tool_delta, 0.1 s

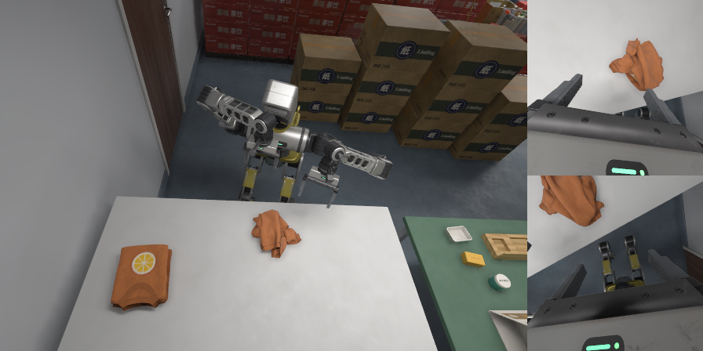R 66 820 712, 0 100 0, -97 0 23, 110. L 288 877 589, -19 88 -43, -92 0 40, 110. Base. Camera 1892, 8 78 62, 100 -10 0

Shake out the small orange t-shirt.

R502499501500500500500 L500498501500500500500 B532502547
